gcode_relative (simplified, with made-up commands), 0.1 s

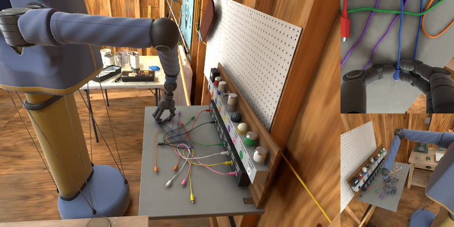R 536 160 6, -16 -6 -99, -69 -71 16, 9, tips 0 -17 159, 15 14 161, -15 15 160. Base. Camera 874 -969 837, -21 81 -54, 97 26 1

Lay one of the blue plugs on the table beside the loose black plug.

G91 G1 X0.0 Y0.0 Z0.0 A0.0 B0.0 C0.0 S3.3
M100 (thumb) 0.0 -1.2 -0.5
M100 (index) 0.0 -2.3 -0.5
M100 (middle) 0.0 1.5 -0.3
